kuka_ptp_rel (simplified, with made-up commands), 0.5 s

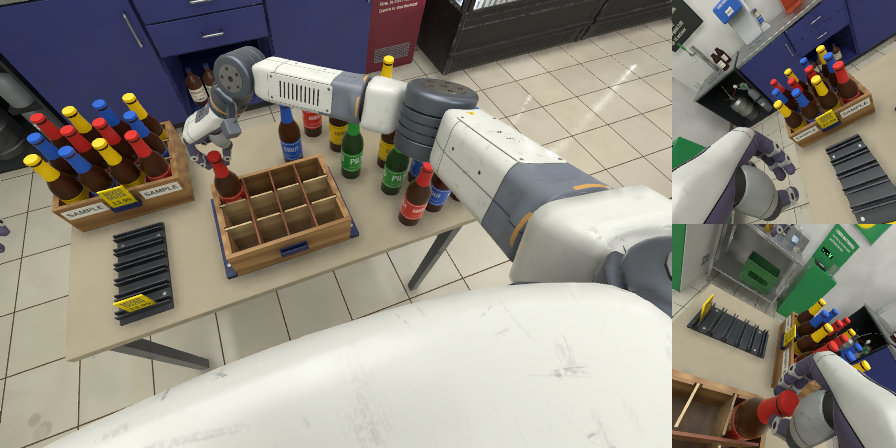R joints 69 11 -76 62 86 -55 -32, 627 64 223, 0 1 -100, 27 96 1, 20, tips 14 28 124, 23 64 125, 5 64 125, -10 43 56, -22 42 51. L joints 52 83 -58 119 55 -62 52, 502 400 312, 0 0 -100, -98 -18 0, 13, tips 15 -33 125, 24 -61 126, 7 -61 126, -10 -40 66, -21 -39 59. Torso joints 812. Base. Head -20 61. Camera 113 -23 745, 46 -17 -87, -35 -94 0

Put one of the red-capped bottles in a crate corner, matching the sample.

R: PTP_REL {A1 -0.79, A2 -0.58, A3 0.14, A4 -1.55, A5 0.08, A6 0.48, A7 -1.38}
R: GRIP(32.4)
R: SET_thumb({thumb_x -1.5, thumb_y -29.8, thumb_z 8.2})
R: SET_index({index_x 1.4, index_y 19.3, index_z 4.2})
R: SET_middle({middle_x -0.1, middle_y 20.3, middle_z 5.7})
R: SET_ring({ring_x 0.2, ring_y -0.3, ring_z 1.7})
R: SET_little({little_x -0.2, little_y -1.0, little_z 1.6})
L: PTP_REL {A1 0.05, A2 -0.27, A3 0.00, A4 -0.25, A5 -0.01, A6 -0.13, A7 -0.12}
